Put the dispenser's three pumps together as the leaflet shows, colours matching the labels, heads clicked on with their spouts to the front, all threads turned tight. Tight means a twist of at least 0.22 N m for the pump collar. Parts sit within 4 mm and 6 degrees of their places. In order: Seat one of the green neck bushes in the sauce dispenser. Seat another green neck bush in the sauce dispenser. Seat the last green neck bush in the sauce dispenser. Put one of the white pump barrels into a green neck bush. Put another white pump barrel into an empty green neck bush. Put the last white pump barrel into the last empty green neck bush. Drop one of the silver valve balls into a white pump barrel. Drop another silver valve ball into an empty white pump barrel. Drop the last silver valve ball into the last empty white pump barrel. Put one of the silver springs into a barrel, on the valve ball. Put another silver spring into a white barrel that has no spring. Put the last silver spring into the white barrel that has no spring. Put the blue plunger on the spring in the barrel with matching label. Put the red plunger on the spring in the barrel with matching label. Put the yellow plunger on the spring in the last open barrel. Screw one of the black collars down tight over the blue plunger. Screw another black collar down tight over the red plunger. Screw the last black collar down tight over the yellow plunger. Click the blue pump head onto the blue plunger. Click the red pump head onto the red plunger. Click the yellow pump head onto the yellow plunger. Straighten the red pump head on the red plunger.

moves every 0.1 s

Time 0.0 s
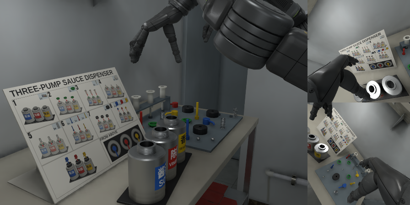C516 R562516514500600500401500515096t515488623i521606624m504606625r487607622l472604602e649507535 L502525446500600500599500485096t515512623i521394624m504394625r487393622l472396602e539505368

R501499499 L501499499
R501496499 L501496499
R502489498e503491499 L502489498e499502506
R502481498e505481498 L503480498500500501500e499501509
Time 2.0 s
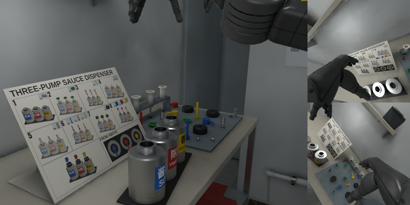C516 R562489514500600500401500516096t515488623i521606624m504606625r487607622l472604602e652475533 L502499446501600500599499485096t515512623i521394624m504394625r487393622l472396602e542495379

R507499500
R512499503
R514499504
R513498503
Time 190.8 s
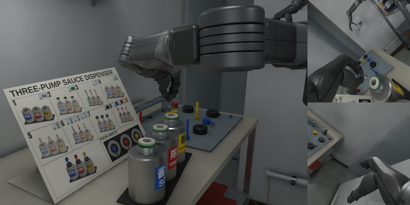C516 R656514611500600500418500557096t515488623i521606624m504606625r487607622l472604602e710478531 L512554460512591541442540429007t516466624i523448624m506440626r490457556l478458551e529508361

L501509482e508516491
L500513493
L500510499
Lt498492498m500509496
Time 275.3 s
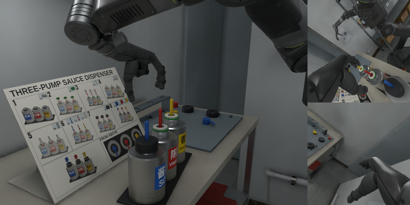C516 R656514611500600500418500557096t515488623i521606624m504606625r487607622l472604602e710478531 L494541424514595530422529445070t515496625i524411625m506411626r490460566l478461560e532480368

L501490527516489494500
L502492528516488494500
L502492529515488495500
L502493530515488496500
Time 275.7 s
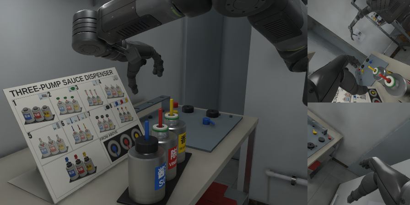C516 R656514611500600500418500557096t515488623i521606624m504606625r487607622l472604602e710478531 L495537436514585552434547441070t515496625i524411625m506411626r490460566l478461560e532484365

L502494530515488496500
L503495531515487497500
L504495534515486498500
L504496536514485499500
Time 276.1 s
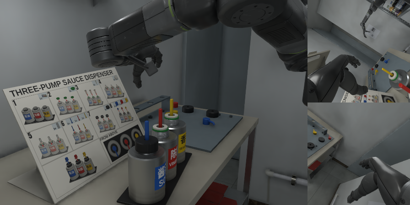C516 R656514611500600500418500557096t515488623i521606624m504606625r487607622l472604602e710478531 L495535450506571570447562441070t515496625i524411625m506411626r490460566l478461560e534488362

L505496538512485500500
L507497541509484501500
L509497544507482501500
L512498546503481501500
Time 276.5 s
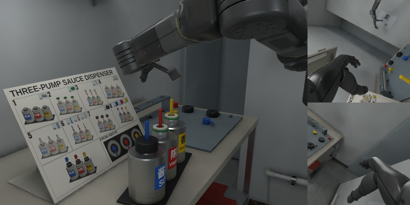C516 R656514611500600500418500557096t515488623i521606624m504606625r487607622l472604602e710478531 L497534467488562577461569439070t515496625i524411625m506411626r490460566l478461560e535493359

L516499547499480500500
L520500546496481499500
L523500544494481499500
L525500543493481498500
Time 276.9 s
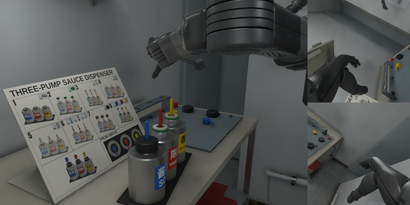C516 R656514611500600500418500557096t515488623i521606624m504606625r487607622l472604602e710478531 L504535485470568567481565426070t515496625i524411625m506411626r490460566l478461560e531501360

L527501542492482497500e469542526
L527500541492482496500
L525499537493483496500
L516498524496489498500
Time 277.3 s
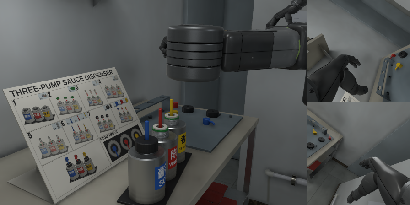C516 R656514611500600500418500557096t515488623i521606624m504606625r487607622l472604602e710478531 L514536500461576552503557418070t515496625i524411625m506411626r490460566l478461560e517514376

hold
L501499500
hold
hold
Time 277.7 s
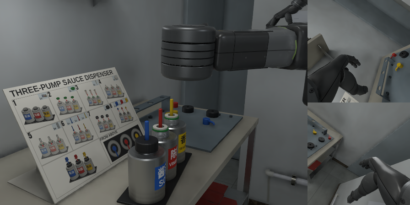C516 R656514611500600500418500557096t515488623i521606624m504606625r487607622l472604602e710478531 L514536501459576551504557418070t515496625i524411625m506411626r490460566l478461560e515514380

hold
L511501516497493497500
L522501531494486494500
L530501539493483493500
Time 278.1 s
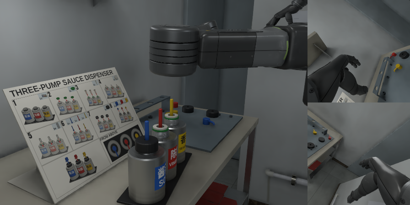C516 R656514611500600501418500557096t515488623i521606624m504606625r487607622l472604602e710478531 L518536506458579544514554417070t515496625i524411625m506411626r490460566l478461560e509514392

L530502539493482493500
L530503537493483492500
L530502536493483492500e503492590
L530502534494483491500
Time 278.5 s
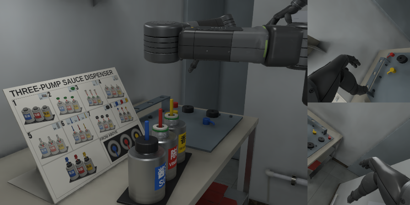C516 R656514612500600500418500557096t515488623i521606624m504606625r487607622l472604602e710478531 L531538523460589524543541419070t515496625i524411625m506411626r490460566l478461560e505513430

L530503533495483491500
L530505533495484490500
L530505534495484490500
L530506533496484489500e531499556
